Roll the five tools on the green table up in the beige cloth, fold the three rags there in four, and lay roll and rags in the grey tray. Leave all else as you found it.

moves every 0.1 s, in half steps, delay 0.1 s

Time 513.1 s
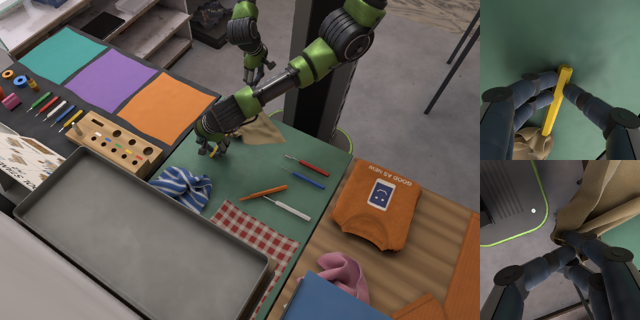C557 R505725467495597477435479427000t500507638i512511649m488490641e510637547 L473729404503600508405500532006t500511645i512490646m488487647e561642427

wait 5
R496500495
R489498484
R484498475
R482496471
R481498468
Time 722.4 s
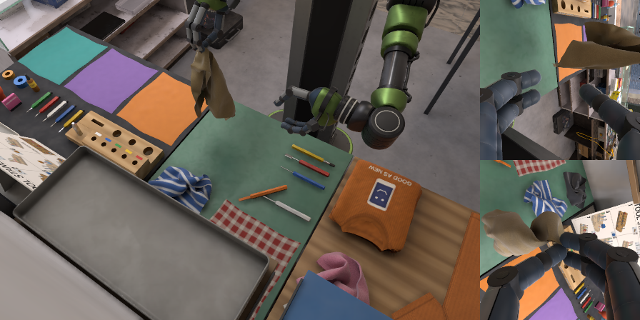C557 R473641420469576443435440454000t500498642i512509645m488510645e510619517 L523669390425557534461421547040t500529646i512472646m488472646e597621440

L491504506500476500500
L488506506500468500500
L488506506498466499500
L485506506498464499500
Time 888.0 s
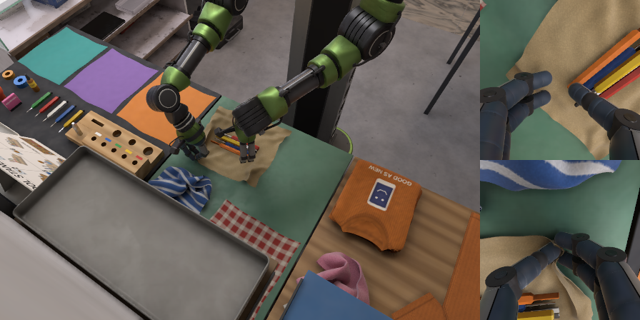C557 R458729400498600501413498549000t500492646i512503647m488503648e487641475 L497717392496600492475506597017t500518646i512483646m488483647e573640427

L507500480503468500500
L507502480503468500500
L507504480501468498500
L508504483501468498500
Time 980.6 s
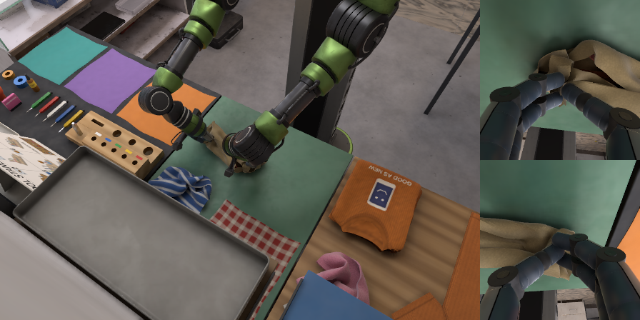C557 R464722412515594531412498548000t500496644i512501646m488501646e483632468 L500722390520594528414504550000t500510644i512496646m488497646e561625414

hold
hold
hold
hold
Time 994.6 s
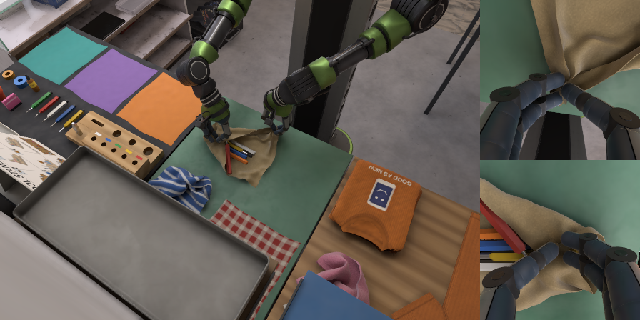C557 R474725413493599488413500549000t500491646i512508647m488508647e502639499 L523726422504600498413504549000t500510644i512496646m488497646e609638450

Rt500505500i500495500m500494500
Rt500506500i500495500m500494500
Ri500494500m500494500
Rt500507497i500495498m500495498
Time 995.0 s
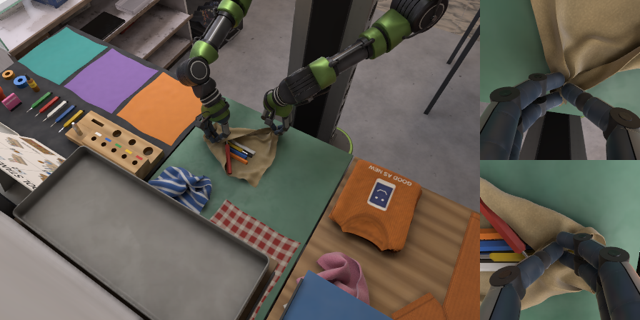C557 R474725413493599488413500549000t500495647i512505648m488504648e502639499 L523726422504600498413504549000t500510644i512496646m488497646e609638450

Rt500513493i500489495m500489495
Rt500518490i500486493m500485493
Rm500486493
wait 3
R503500500
hold
hold
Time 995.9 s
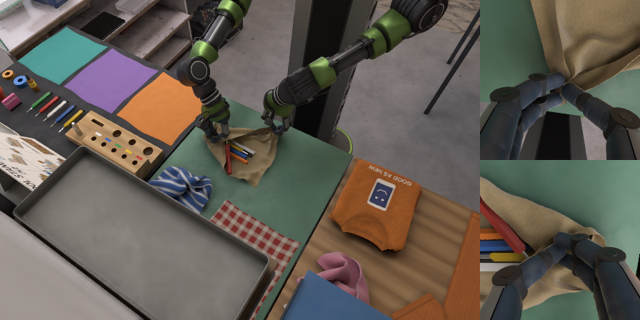C557 R475725413493599488413500549000t500498645i512502647m488502647e502639499 L523726422504600498413504549000t500510644i512496646m488497646e609638450

R502498501
hold
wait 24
R502492504
R501486506
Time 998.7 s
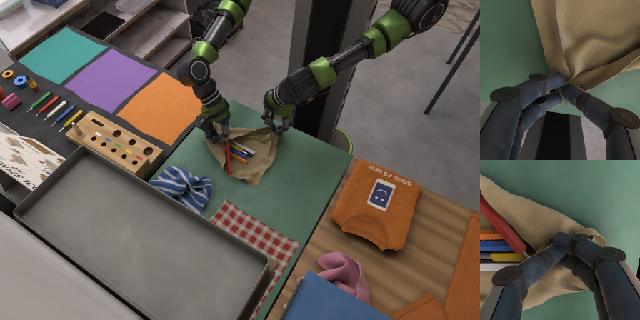C557 R475725413493599488413500549000t500498645i512502647m488502647e502639499 L523726422504600498413504549000t500510644i512496646m488497646e609638450

R501480508
R500480510
R499480512
R499480514
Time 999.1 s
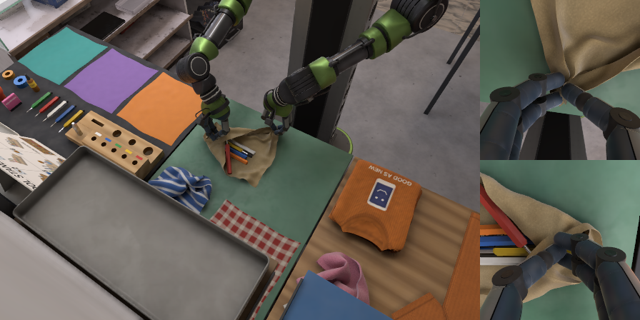C557 R474721414493599488413500549000t500498645i512502647m488502647e503639501 L523726422504600498413504549000t500510644i512496646m488497646e609638450

R499478514
R499480514t500497501i500502500m500502500
R500486510t500496500m500503500
R501492508i500502500
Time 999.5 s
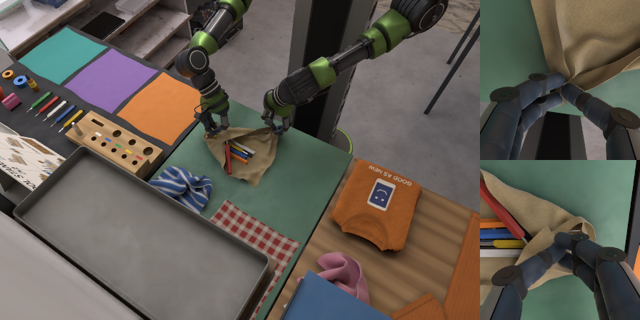C557 R474718416493599488413500549000t500496646i512504647m488504647e505639503 L523726422504600498413504549000t500510644i512496646m488497646e609638450

hold
Rt500501499i500499499m500499499
Rt500502499
Rt500503499i500498499m500498499
Rm500498499
R500500500
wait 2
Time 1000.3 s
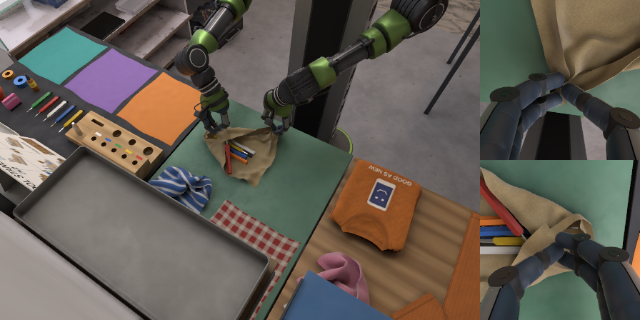C557 R474718417493599488413500549000t500495645i512504646m488504646e505639503 L523726422504600498413504549000t500510644i512496646m488497646e609638450

R502500501
hold
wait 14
R498500516504500498500t500501500i500499500m500499500
R494500528507500498500t500493501i500507501m500507501
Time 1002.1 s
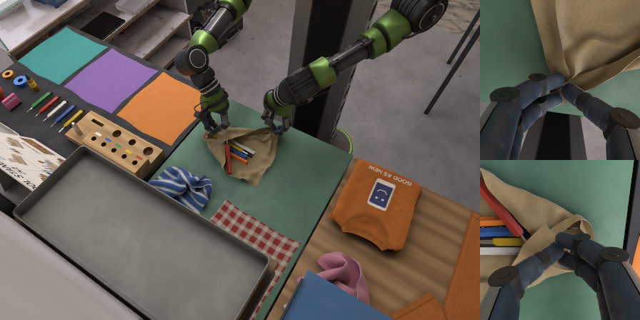C557 R474718417493599488413500549000t500495645i512504646m488504647e505639503 L523726422504600498413504549000t500510644i512496646m488497646e609638450

R491502538510500497500t500482501i500517501m500517501
R491504538511500496500t500478500i500519500m500519500
R492506534511500496500i500517500m500517500
R493508530511500496500m500510499
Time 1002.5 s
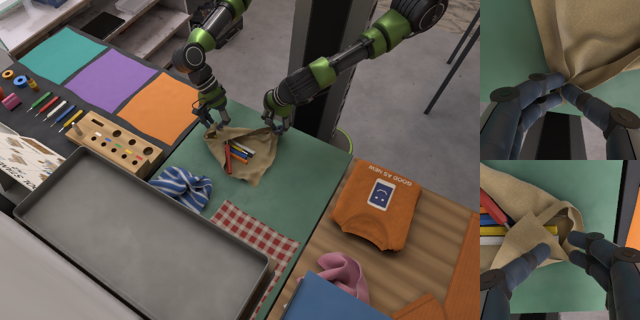C557 R472719423496600494413499549028t500476646i512521647m488521647e506639504 L523726422504600498413504549000t500510644i512496646m488497646e609638450

R496508525511500496500t500497500
R497508520511500496500
R498510519
R498512516
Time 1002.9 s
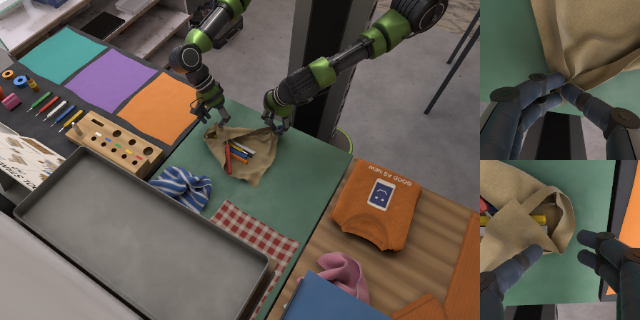C557 R472721427499600500413499549036t500473645i512526647m488526646e505639502 L523726422504600498413504549000t500510644i512496646m488497646e609638450

R501516516502500501500
R502518511
R503520510
R501518506
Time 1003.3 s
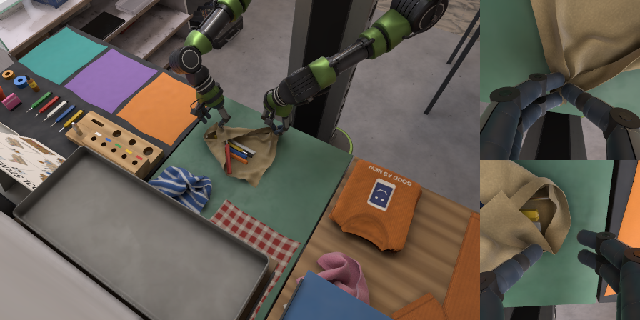C557 R471724429498600501413498549036t500473645i512526647m488526646e505639503 L523726422504600498413504549000t500510644i512496646m488497646e609638450

R501514506
R500506503
hold
hold
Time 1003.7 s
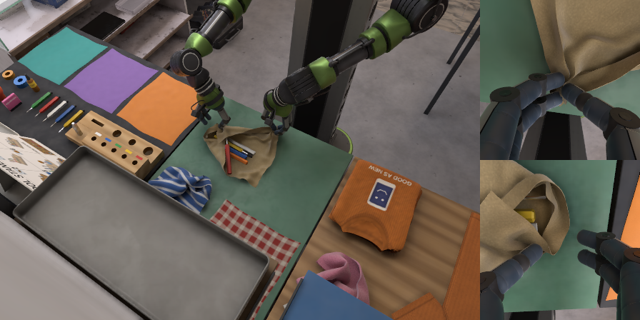C557 R471726430498600501413498549036t500473645i512526647m488526646e505639502 L523726422504600498413504549000t500510644i512496646m488497646e609638450

R502504501
R502510501
R502516501
R502518501
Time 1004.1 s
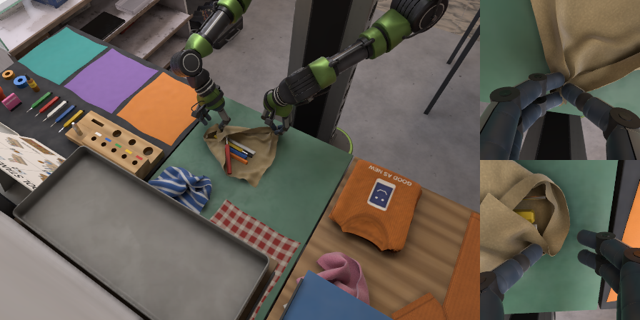C557 R471727430498600501413498549036t500473645i512526647m488526646e505639502 L523726422504600498413504549000t500510644i512496646m488497646e609638450

R502516501
R502516501
hold
hold
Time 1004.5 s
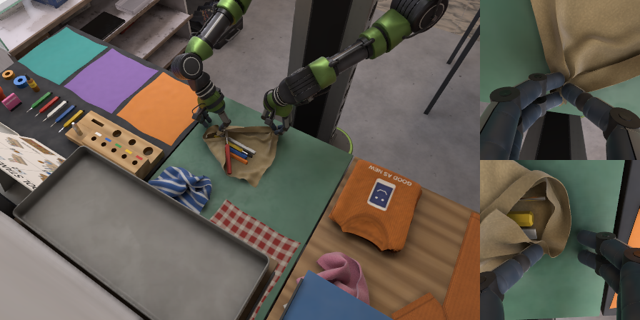C557 R472729430499600501413498549035t500474645i512526647m488526646e504639501 L523726422504600498413504549000t500510644i512496646m488497646e609638450

hold
R499506502
hold
Rt500503501i500495499m500496500
Ri500494499
R502506501t500504500m500496500
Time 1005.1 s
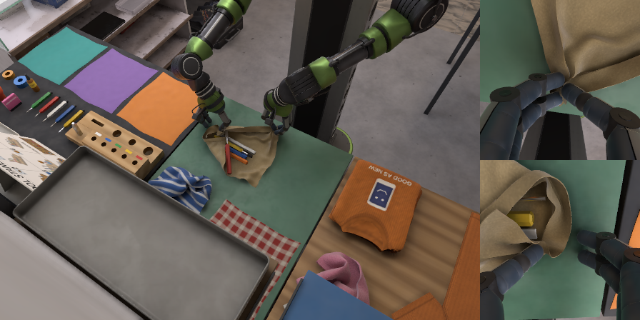C557 R472729430499600500413499549033t500474645i512524647m488525646e504639501 L523726422504600498413504549000t500510644i512496646m488497646e609638450

R503506500t500504500i500495500m500496500
Rt500504500i500496500m500496500
R504506501i500496500m500496500
Rt500503501i500495500m500496500
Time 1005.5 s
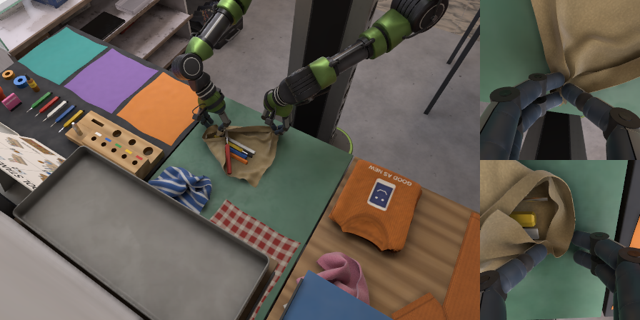C557 R472729429499600500413499549023t500479645i512519646m488520646e504639501 L523726422504600498413504549000t500510644i512496646m488497646e609638450

R504506501t500503501m500496500
Rt500503501i500496500m500496500
R504506501t500504500i500495500m500496500
Rt500504500m500496500
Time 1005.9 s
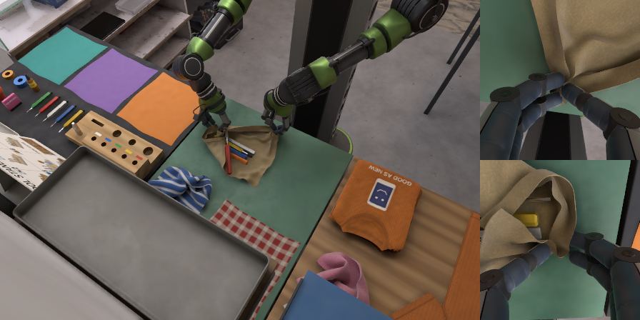C557 R473729429499600500413499549015t500482645i512514646m488516646e504639501 L523726422504600498413504549000t500510644i512496646m488497646e609638450

R504506501t500504500i500495500m500496500
Rt500503501i500495500m500496500
Rt500503501i500495500m500496500
Rt500503501i500495500m500496500
